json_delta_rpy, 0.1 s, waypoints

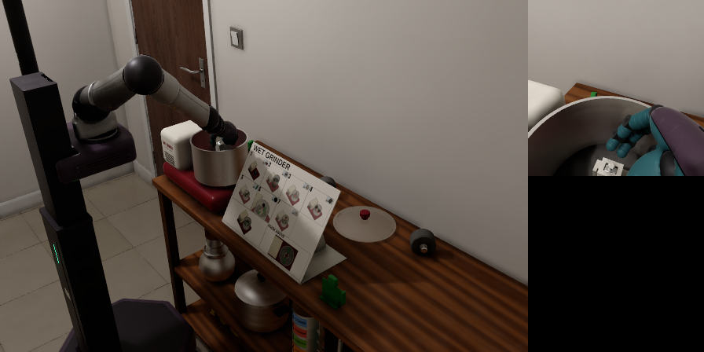R 464 -80 217, 1 51 -86, 100 2 2, 34, tips 15 22 124, 23 71 125, 7 71 125, -10 40 64, -21 40 58. Base. Camera -456 -1547 1054, 53 69 -50, 79 -62 -3

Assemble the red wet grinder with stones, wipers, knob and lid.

{"arm": {"position": {"x": 21.1, "y": -3.1, "z": 69.0}, "rotation": {"roll": 0.8, "pitch": -10.4, "yaw": -9.8}, "grip": 0.36, "thumb": {"thumb_x": 0.2, "thumb_y": 0.3, "thumb_z": -0.1}, "index": {"index_x": -0.1, "index_y": 1.0, "index_z": 0.0}, "middle": {"middle_x": 0.0, "middle_y": 0.1, "middle_z": 0.0}, "ring": {"ring_x": 0.0, "ring_y": -0.4, "ring_z": 1.4}, "little": {"little_x": 0.1, "little_y": -0.1, "little_z": 1.4}}, "base": {"forward": 0.0, "left": 0.6, "turn_left": 0.0}}
